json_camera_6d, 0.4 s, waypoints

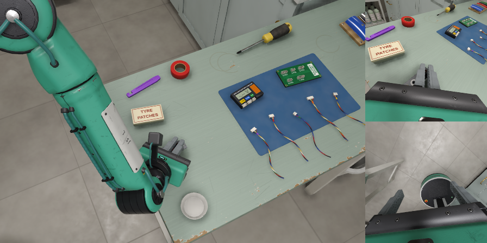R -118 432 398, -5 49 87, -32 82 -48, 110. L -13 54 811, 33 -42 85, 91 37 -17, 7. Camera 770, 5 -49 -87
{"right": {"position": [-0.118, 0.432, 0.398], "rotation": [0.948, 0.298, -0.114, -0.315, 0.821, -0.475], "gripper": 0.110}, "left": {"position": [-0.013, 0.054, 0.811], "rotation": [0.244, -0.829, -0.504, 0.911, 0.373, -0.173], "gripper": 0.007}}

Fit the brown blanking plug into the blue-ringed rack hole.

{"right": {"position": [-0.118, 0.432, 0.398], "rotation": [0.948, 0.298, -0.114, -0.315, 0.822, -0.474], "gripper": 0.110}, "left": {"position": [-0.014, 0.055, 0.812], "rotation": [0.243, -0.830, -0.501, 0.913, 0.371, -0.171], "gripper": 0.005}}
